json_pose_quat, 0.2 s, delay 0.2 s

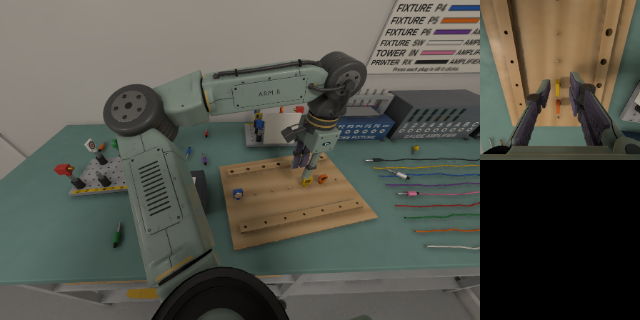R 515 -276 92, 0 0 -100, 100 -4 0, 31. Base. Camera 235 -21 452, 69 -18 -70, -25 -97 0
{"arm": {"position": [0.515, -0.276, 0.092], "rotation": [0.001, -0.722, -0.692, -0.002], "gripper": 0.031}, "base": [0.000, 0.000, 0.000]}

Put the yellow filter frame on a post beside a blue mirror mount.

{"arm": {"position": [0.508, -0.306, 0.073], "rotation": [-0.003, -0.722, -0.692, 0.001]}}
